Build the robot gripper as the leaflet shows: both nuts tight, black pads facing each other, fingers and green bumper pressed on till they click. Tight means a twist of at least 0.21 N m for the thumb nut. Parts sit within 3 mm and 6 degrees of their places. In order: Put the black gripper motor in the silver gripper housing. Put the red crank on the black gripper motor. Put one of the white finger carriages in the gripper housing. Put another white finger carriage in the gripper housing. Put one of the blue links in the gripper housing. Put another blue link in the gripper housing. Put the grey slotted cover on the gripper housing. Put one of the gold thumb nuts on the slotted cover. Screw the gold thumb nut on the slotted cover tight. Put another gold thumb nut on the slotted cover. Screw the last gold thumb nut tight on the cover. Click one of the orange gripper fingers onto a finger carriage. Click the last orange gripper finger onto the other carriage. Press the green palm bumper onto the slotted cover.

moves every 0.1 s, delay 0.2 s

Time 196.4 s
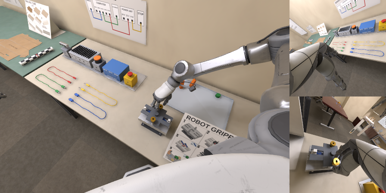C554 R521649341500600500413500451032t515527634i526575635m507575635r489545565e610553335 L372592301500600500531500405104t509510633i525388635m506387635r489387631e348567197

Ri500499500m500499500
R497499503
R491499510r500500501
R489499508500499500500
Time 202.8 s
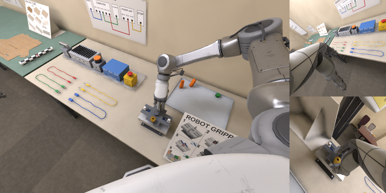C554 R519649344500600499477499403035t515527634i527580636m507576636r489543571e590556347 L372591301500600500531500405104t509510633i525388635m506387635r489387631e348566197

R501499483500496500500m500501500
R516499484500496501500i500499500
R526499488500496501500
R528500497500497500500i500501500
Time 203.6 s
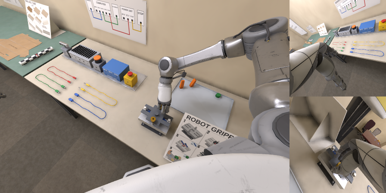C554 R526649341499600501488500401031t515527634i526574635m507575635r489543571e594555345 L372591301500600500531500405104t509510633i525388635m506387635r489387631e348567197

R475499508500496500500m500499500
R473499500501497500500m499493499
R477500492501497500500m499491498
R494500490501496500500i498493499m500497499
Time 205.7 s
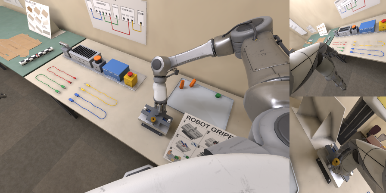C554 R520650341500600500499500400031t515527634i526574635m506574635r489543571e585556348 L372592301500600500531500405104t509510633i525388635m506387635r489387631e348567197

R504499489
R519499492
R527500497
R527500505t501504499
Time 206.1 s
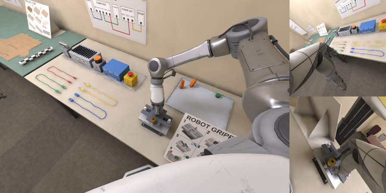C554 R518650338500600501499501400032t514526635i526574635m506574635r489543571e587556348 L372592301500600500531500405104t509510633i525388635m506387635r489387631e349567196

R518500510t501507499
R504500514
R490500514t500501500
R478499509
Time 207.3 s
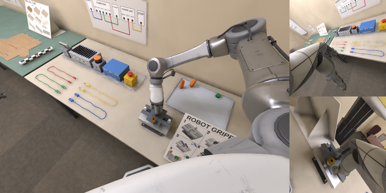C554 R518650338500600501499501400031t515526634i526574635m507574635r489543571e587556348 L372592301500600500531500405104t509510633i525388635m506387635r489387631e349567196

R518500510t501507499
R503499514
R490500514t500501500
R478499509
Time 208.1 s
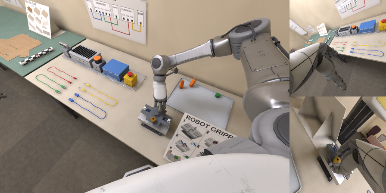C554 R518650344500600500499500400034t515527634i527580636m507576636r489543571e582557350 L372592301500600500531500405104t509510633i525388635m506387635r489387631e348567197

R512499485i499499499
R524499490m500501500
R528499497i501501500
R526500504
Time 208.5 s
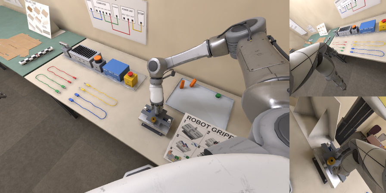C554 R518650338500600501499501400031t515526634i525573635m507574635r489543571e587556348 L372592301500600500531500405104t509510633i525388635m506387635r489387631e349567196

R518500510t501507499
R503500514
R490500515t500501500
R479500509
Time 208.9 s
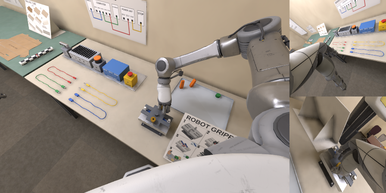C554 R526650341499600500499500400031t515527634i526574635m507574635r489543571e590555346 L372592301500600500531500405104t509510633i525388635m506387635r489387631e348567197

R473499503
R475500495m499492498
R483500488i498495499m500495499
R497500484i498494499m500499500
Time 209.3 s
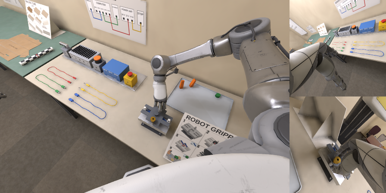C554 R518650344500600500499500400034t515527634i527580636m507576635r489543571e583557350 L372592301500600500531500405104t509510633i525388635m506387635r489387631e348567197

R511499484i499498500m500501501
R523499490i500500501
R529499497
R527500505i500501500
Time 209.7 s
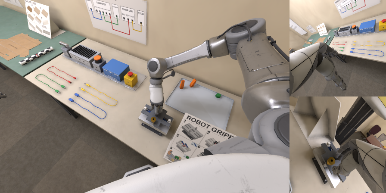C554 R518650338500600501499501400031t515526634i525573635m507573635r489543571e587556348 L372592301500600500531500405104t509510633i525388635m506387635r489387631e349567196

R518500510t501507499
R503500514
R490500514t500501500
R478500509e477504509
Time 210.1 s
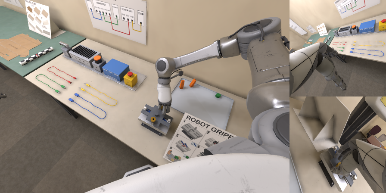C554 R526650341499600500499500400031t515527634i525574635m506574636r489543571e591556346 L372591301500600500531500405104t509510633i525388635m506387635r489387631e348567197

R472499503m500497499e474502510
R475500495m499493498
R484500488i499494499m500495498
R498499485i499494499m500499500
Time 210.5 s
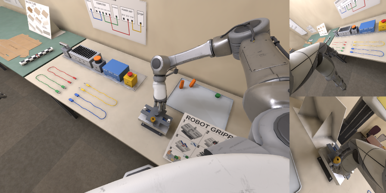C554 R518650344500600500499500400034t515527634i527580636m507576636r489543571e582557350 L372592301500600500531500405104t509510633i525388635m506387635r489387631e348567197

R511499484i500498500
R523499489i501500500
R529500496i500501500m500502501
R527501505i500501500
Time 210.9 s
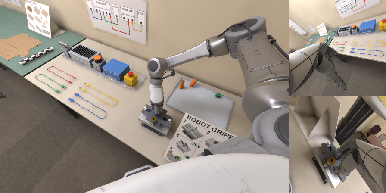C554 R518650338500600501499501400030t515526634i525573635m507573635r489543571e586556348 L372592301500600500531500405104t509510633i525388635m506387635r489387631e349567196

R518500510t501508499m500501500
R503499514t501504499
R490499515t500501500
R478500509t500499500
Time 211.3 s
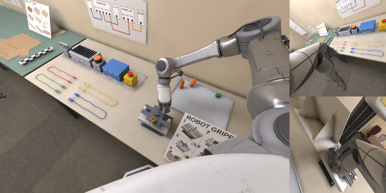C554 R526650341499600500499500400031t515528634i526574635m507574635r489543571e590555346 L372591301500600500531500405104t509510633i525388635m506387635r489387631e348567197

R473500502
R475500495m499491498
R481499489i498495499
R497499484i498494499m500499500
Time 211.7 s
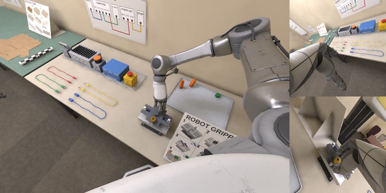C554 R518650344500600500499500400034t515527634i527580636m507576636r489543571e582557350 L372591301500600500531500405104t509510633i525388635m506387635r489387631e348567197

R511499484i499498500
R524499489
R529500496i501502500
R527501505m500501500
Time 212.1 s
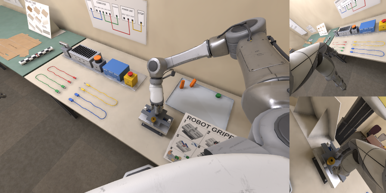C554 R518650338500600501499501400030t515526634i525573635m507573635r489543571e587556348 L372592301500600500531500405104t509510633i525388635m506387635r489387631e349567196

R518500511t501508499
R504499514
R490499514t500501500
R478500509
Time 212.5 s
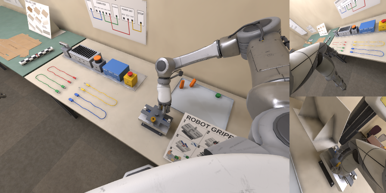C554 R526650341499600500499500400031t515527634i526575635m507574635r489543571e591555346 L372591301500600500531500405104t509510633i525388635m506387635r489387631e348567197

R472499503
R475499495m499492498e480502507
R483499490i497494500m499494499e486499505
R504500491i498494500m500499500e503499499
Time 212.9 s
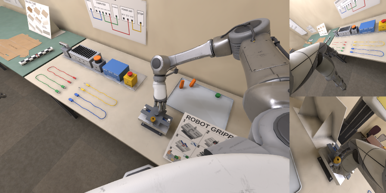C554 R518650344500600500499500400034t515528634i528580636m507576636r489543571e583557350 L372591301500600500531500405104t509510633i525388635m506387635r489387631e348567197

R520499495e515498495
R519499499i501500500
Ri501501500m500501500
hold
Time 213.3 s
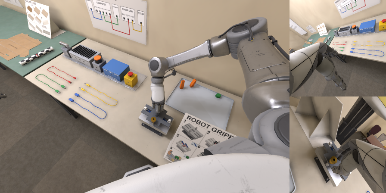C554 R521650341500600501499501400030t515527634i525573636m507573635r489543571e587556348 L372592301500600500531500405104t509510633i525388635m506387635r489387631e349567197

hold
R500499499
Ri500499500
Rt501503500i500495500m500496500
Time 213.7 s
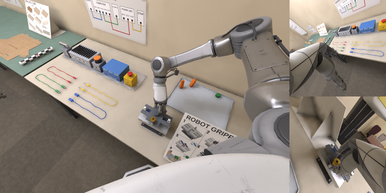C554 R521651341500600500499500400031t515527634i526574636m507574635r489543571e587556348 L372592301500600500531500405104t509510633i525388635m506387635r489387631e348567197

R501501499t501505500i500494500m500495500
Ri500494500
R501501500t501504500i499499500m500495500
Rt500499500m500495500
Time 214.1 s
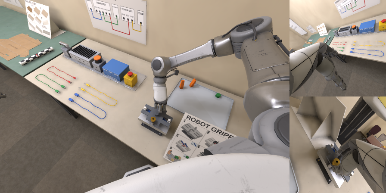C554 R521651341500600500499500400023t515531634i526570636m507570635r489543571e586556348 L372591301500600500531500405104t509510633i525388635m506387635r489387631e348567197

Rt500507498i499493498m500497498
Rt502523492i498484495m499490495r500500497
R501501500t504536484i497478492m499483491
R501500500500501500500t504538482i496477491m499482491r500500497
R501500499500504500500t503534485i496480492m500484493r500500497
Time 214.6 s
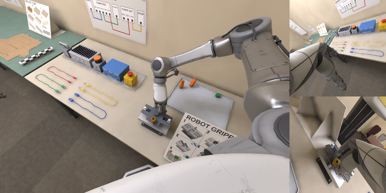C554 R521651341500600500499500400018t516534633i526568636m506568635r489544570e586556348 L372591301500600500531500405104t509510633i525388635m506387635r489387631e348567197

R501500499500509500500t504537483i496478491m500482492r500500497
R501500499500513500500t504537483r500500497
R501500499500518500500t504537483r500501497
R501500499500521500500t504537483i495479492r500501497
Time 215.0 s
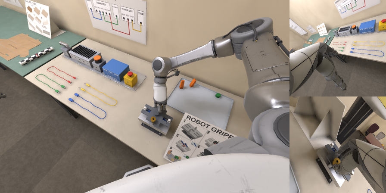C554 R521651341500600500490500400017t516534633i527567635m507567634r489544566e589557347 L372591301500600500531500405104t509510633i525388635m506387635r489387631e348567197

R501500499500523501500t504537482r500501497
R501500499500523501500t504537482
R501500499500523501500t504538482r500501498
R501500499500524500500t504537482
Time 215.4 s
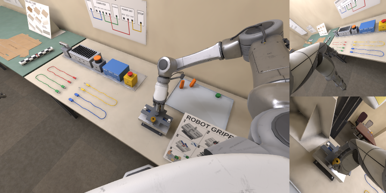C554 R521651341500600500461500408017t516534633i528567635m507567635r489545562e596557343 L372591301500600500531500405104t509510633i525388635m506387635r489387631e348567197

R502500499500524500500t504538482m498483492r500502499
R502500498500524501500t504538482i495478491
R502500498501523501500t504538482
R503500497500521500500t504538482m500485493
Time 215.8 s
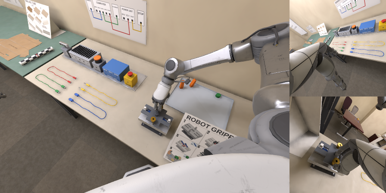C554 R521651341500600500434500425017t516534633i528568636m507566634r489546560e604556339 L372592301500600500531500405104t509510633i525388635m506387635r489387631e348567197

R503500496500518500500t504537482i493477491m500491496
R503500496500514501500t504537482
R503500496500509501500t504537482i493476490
Rt504537482
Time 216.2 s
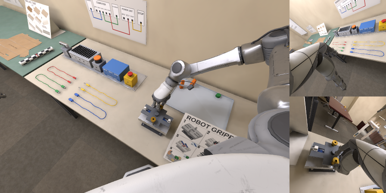C554 R521651342500600501416501446014t516535633i529568636m506562633r489547560e609555336 L372592301500600500531500405104t509510633i525388635m506387635r489387631e348567196

Rt504537482
Rt504536482
R501499498500500500500t504536482i491475489m501493496
Rt504536482
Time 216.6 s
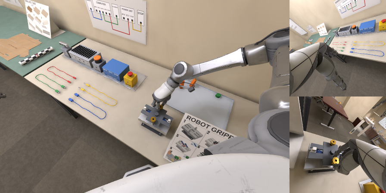C554 R521651342499600500413500450013t516535633i530568636m505561633r489547560e610555335 L372591301500600500531500405104t509510633i525388635m506387635r489387631e348567196

R501499498t504536483i493473489m500493497
Rt504535483m499494497
Rt504535483m499495498
Rt503532485m500495497
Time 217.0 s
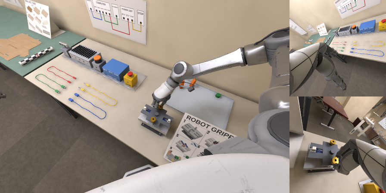C554 R520651343499600501413500450011t516537633i527570636m506558631r489547560e609555335 L372591301500600500531500405104t509510633i525388635m506387635r489387631e348567196

Rt503532485
Rt503532484
Rt502519493i494485495m500501500
R505500491499499499500t500502500i499498500m500502502
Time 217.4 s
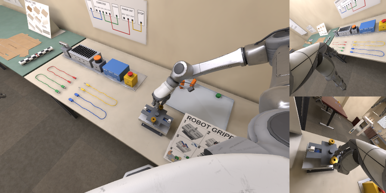C554 R520651343499600501412500452007t517538633i531569636m506552628r489547560e610555335 L372591300500600500531500405104t509510633i525388635m506387635r489387631e349567196

R505500490t500499500i501500500m500503502
Ri502500500
Rt500501499i501500499m500503501
Rt500501499i500501499m500504501
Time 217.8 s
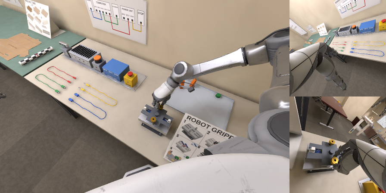C554 R520651342499600501412500452011t516534633i531571637m506552628r489547560e610554335 L372592300500600500531500405104t509510633i525388635m506387635r489387631e349567196

Rt500498499i500504499m500508502
Rt499493500i498506499m501520505r500498505
Rt498490501i496504500m502526507r500497507
Rt499494501i496501500m502531508r500497507
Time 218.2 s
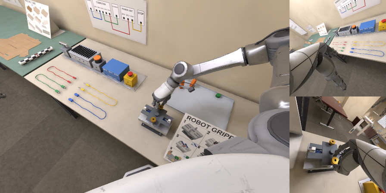C554 R521651342500600501412500452015t516533632i531574636m505554627r489547560e610554335 L372591300500600500531500405104t509510633i525388635m506387635r489387631e349567196

Ri497499500m503532509r500499506
Rt500501501i498498500
R500499499m500496501r500500503
Rm499488499
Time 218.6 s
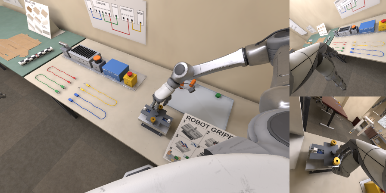C554 R521651341500600500413500451039t515526633i527577635m508586636r489544569e610554335 L372591301500600500531500405104t509510633i525388635m506387635r489387631e348567197

hold
hold
hold
hold
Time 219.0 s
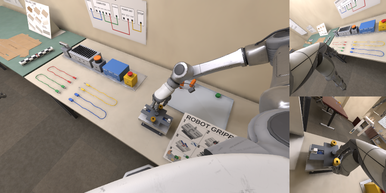C554 R521651341500600500413500451033t515526634i526575636m507577635r489543571e610555335 L372591301500600500531500405104t509510633i525388635m506387635r489387631e348567197

R501495499
R501488500
R505483504500502500500
R512481510500505500500
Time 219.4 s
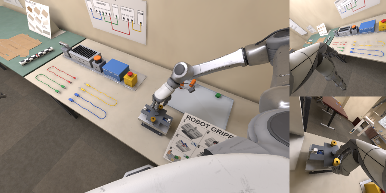C554 R521650341500600500413500451033t515526634i526575636m507576635r489543571e610553335 L372591301500600500531500405104t509510633i525388635m506387635r489387631e348567197

R522484519500511500500t500498500i500501500m500501500
R533490530500519500500
R542496539500528500500
R547501544500535500500
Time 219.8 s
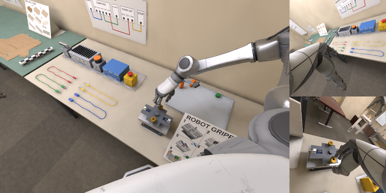C554 R527643348500600500408500461034t514526634i526576636m507576635r489544571e617548329 L372591301500600500531500405104t509510633i525388635m506387635r489387631e348567197

R547504545500539500500
R546506544501541500500
R546508544501543500500
R546510543501543500500
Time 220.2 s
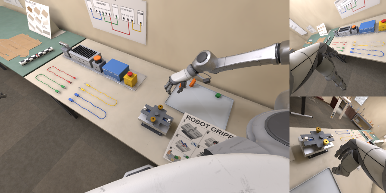C554 R546644366500600499401500512036t514525634i526576636m507577635r489544571e626546320 L372591301500600500531500405104t509510633i525388635m506387635r489387631e348567197

R545513543501543500500
R546514544502542499500
R546516544501539499500
R544516543501534499500
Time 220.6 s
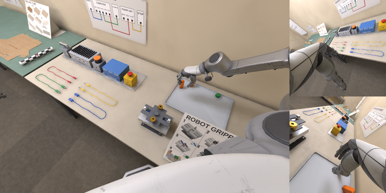C554 R565648385499600499426500568036t514525634i526576636m507577635r489544571e627544318 L372591301500600500531500405104t509510633i525388635m506387635r489387631e348567197

R539516539502528499500
R532515532502520499500
R523515522501513499500
R513513512501507499500
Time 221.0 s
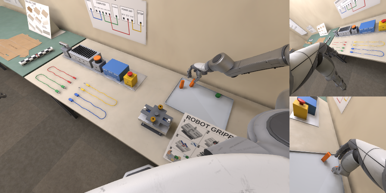C554 R583655402499600499464500593036t514525634i526576636m507577635r489544571e623547323 L372591301500600500531500405104t509510633i525388635m506387635r489387631e348567197

R505510504501503499500
R501506500
R500502500
hold
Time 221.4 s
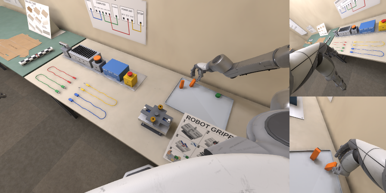C554 R588660407499600500473500596036t514525634i526576636m507577635r489544571e621551325 L372591301500600500531500405104t509510633i525388635m506387635r489387631e348567197

hold
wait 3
R499499499
hold
R499499499
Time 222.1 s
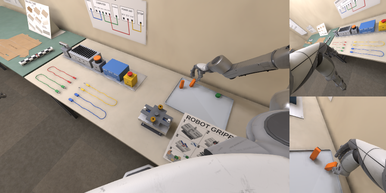C554 R588661407500600500473500596036t514525634i526576636m507577635r489544571e621552325 L372591301500600500531500405104t509510633i525388635m506387635r489387631e348567197

hold
hold
R500506498
R500514498
R501521498
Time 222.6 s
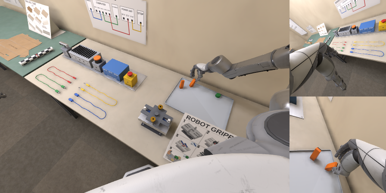C554 R587661408500600500473500596036t514525634i526576636m507577635r489544571e621552325 L372591301500600500531500405104t509510633i525388635m506387635r489387631e348567197

R500524499
R501525499
R500524499
R500518499
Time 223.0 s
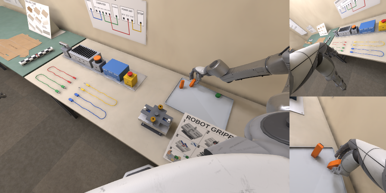C554 R587671407500600500472500596036t514525634i526576636m507577635r489544571e620563325 L372591301500600500531500405104t509510633i525388635m506387635r489387631e348567197

R500512499t500503500i500498500m500498500
R499507499t501506500i500494500m500495500
Rt502509500i500491500m500492500
R500500499t501505500i500494500m500490500
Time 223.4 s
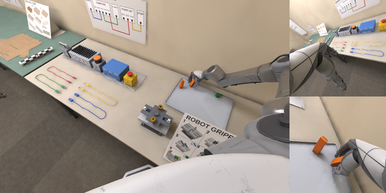C554 R588678407500600500472500596033t514526634i526575636m507576635r489544571e619569324 L372591301500600500531500405104t509510633i525388635m506387635r489387631e348567197

Rt501504500i500494500m500495500
Rt500501500i500499500m499500500
Rt501516495i499492497m499495497r500500498
Rt503531488i497486495m499487494r500500497
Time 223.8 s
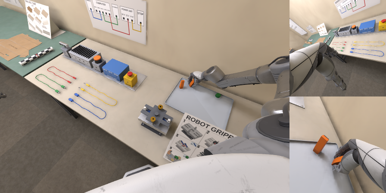C554 R587678407500600500473500596020t515532635i526568636m507568636r489544571e620570324 L372591301500600500531500405104t509510633i525388635m506387635r489387631e348567197

Rt505538482i497481492m499483491r500500497
Rt504537482i497480492m499482491r500500497
Rt504537482i497478491m499481491r500500497
Rt504537482r500500497
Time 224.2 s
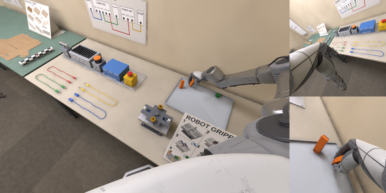C554 R587679407500600500473500596016t516535633i526567635m506567634r489544568e619570324 L372591301500600500531500405104t509510633i525388635m506387635r489387631e348567197

Rt504536483i496479492m500482492r500500497
R500498499t503532486i496481493m500484493r500501497
R500491499t503530487i497483493m499485493r500501497
R499481497500499500500t502528489i498484494m498486494r500501497
